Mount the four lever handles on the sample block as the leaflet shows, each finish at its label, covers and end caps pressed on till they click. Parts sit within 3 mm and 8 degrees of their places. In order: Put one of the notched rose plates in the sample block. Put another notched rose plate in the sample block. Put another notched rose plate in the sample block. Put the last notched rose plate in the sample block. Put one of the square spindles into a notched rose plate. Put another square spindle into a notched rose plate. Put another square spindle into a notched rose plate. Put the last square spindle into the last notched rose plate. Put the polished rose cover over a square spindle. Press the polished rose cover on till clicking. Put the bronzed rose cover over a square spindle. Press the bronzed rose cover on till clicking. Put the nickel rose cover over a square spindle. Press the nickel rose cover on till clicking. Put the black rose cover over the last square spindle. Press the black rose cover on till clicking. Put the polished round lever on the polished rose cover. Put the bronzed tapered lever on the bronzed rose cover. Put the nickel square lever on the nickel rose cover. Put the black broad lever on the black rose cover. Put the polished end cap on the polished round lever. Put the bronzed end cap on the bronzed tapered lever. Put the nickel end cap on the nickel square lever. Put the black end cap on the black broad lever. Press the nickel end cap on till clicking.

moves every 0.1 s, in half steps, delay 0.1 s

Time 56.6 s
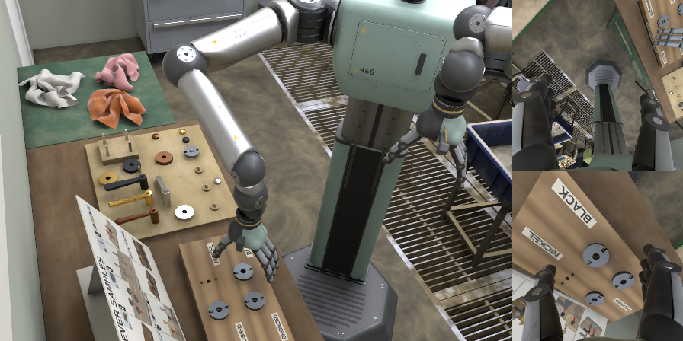C543 R508770456500600497594499466126t500425645i523574647m500573647r477574647e469666511 L600685457500600500405500530126t500576645i523426647m500426647r477426647e672609455

R483488549500508500500t500510500i500490500m500490500r500491500e475488536
R475490571500514500500t500510500i500490500m500490500r500490500
R469492589502518499500t500508500i500489500m500490500r500490500
R465494600502522499500t500506500i500489500m500489500r500489500
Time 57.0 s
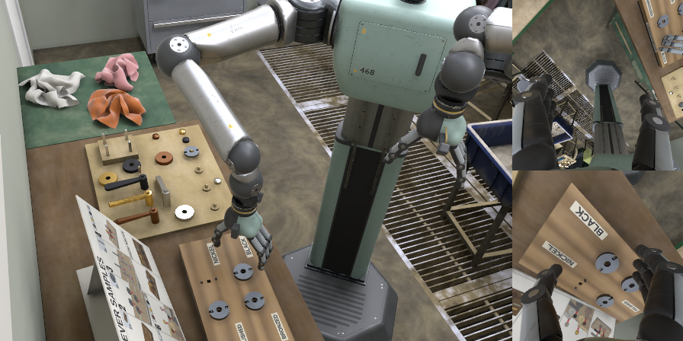C543 R505768466500600497592499461107t500436646i523562647m500561647r477562647e464664519 L600685457500600501405500530126t500576645i523426647m500426647r477426647e672609455

R463498601500522500500t500506500i500489500m500489500r500489500
R463500604502522499500t500506499i500489500m500489500r500489500
R465502603502522499500t500507499i500489500m500489500r500489500
R465502600501522502500t500508499i500490500m500496500r500490500
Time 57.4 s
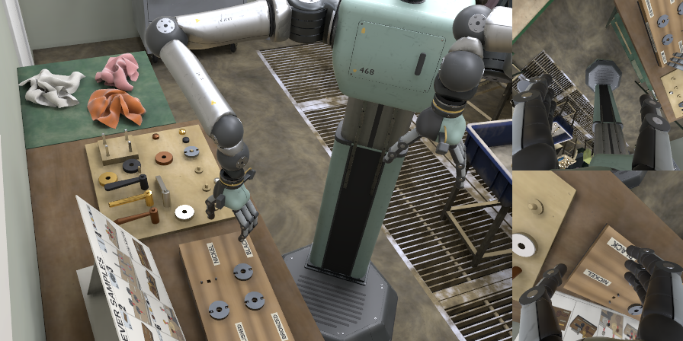C543 R497767488500600497584498446087t500444646i523549647m500548647r477549647e455664541 L599685457500600501405500530126t500576645i523426647m500426647r477426647e672609455

R465502603503522500500t500509500i500495500m500495500r500496500
R465502603502522499500t500510500i500496500m500496500r500496500
R465504603500522500500t500510500
R465504603501522502500t500503500i500496500r500496500
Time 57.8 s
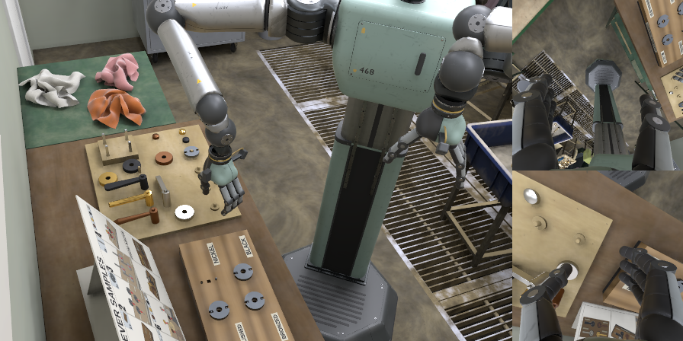C543 R489768510500600498574498433071t500453645i523540647m500541647r477541647e453663566 L599685457500600501405500530126t500576645i523426647m500426647r477426647e672609455

R465504603503522500500t500499500i500499500r500499500
R463504604502522499500t500501500
R465506603500522500500t500504500i500499500m500498500r500498500e541484615 Le499500498
R466506604501522502500t500511499i500495499m500495499r500495499e551486611
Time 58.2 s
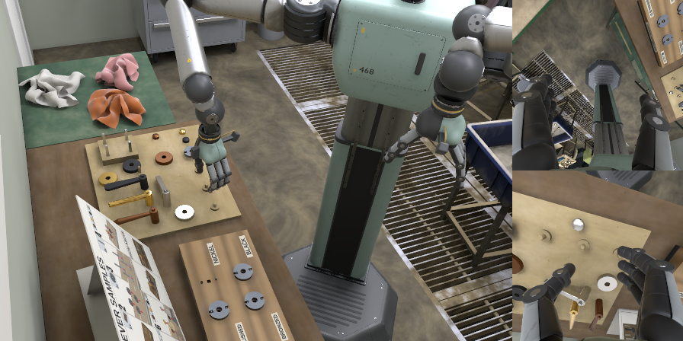C543 R481770532500600499562499421065t500456645i523538647m500539647r477538647e458659592 L599685457500600501405500530126t500576645i523426647m500426647r477426647e672609455

R466508602500522500500t500502500i500501500m500500499r500501500
R464510606502522499500m500501500r500502500
R465510603501522502500t500498500
R466510602501522502500t500499500e554482564
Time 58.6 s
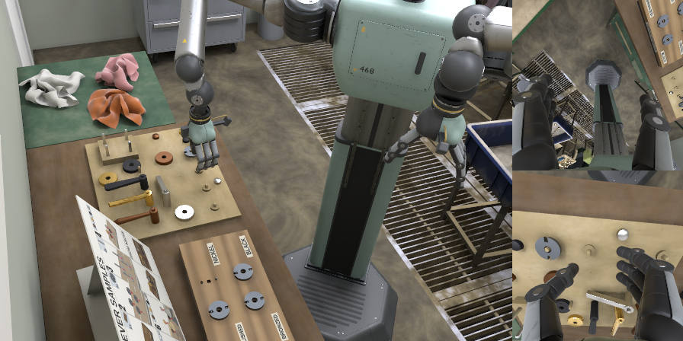C543 R473772554500600499547499412059t500461645i523537647m500537646r477537647e470655614 L599685458500600501405500530126t500576645i523426647m500426647r477426647e672609455

R472510584501516502500e547488549
R480510562500510500500e532494531
R487510541500506500500
R493508526
